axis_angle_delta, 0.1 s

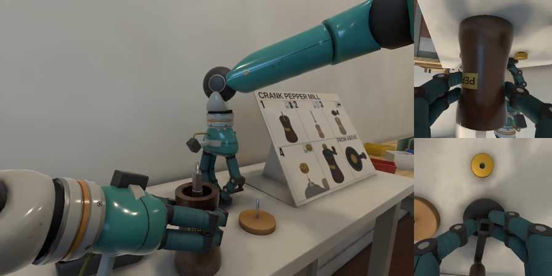R 474 -370 34, 0 -1 -100, 100 1 0, 15, tips 0 -16 144, 12 15 145, -12 16 146. L 379 -223 76, 14 -90 -41, 99 16 -1, 47, tips 0 32 145, 12 -31 146, -12 -33 146. Base. Camera 177 -62 229, 73 -66 -17, -67 -74 0

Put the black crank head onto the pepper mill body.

right position: -0.1 0.2 2.8; gripper: 0.0; thumb: 0.0 1.0 -0.4; index: 0.0 -0.6 -0.2; middle: 0.0 -0.9 -0.3
left position: 0.0 0.0 0.0; rotation: -0.51 -0.86 -0.01 0.3; gripper: 3.1; thumb: 0.0 -3.2 -1.1; index: 0.0 2.5 -0.6; middle: 0.0 2.5 -0.7
base: 0.0 0.0 0.0
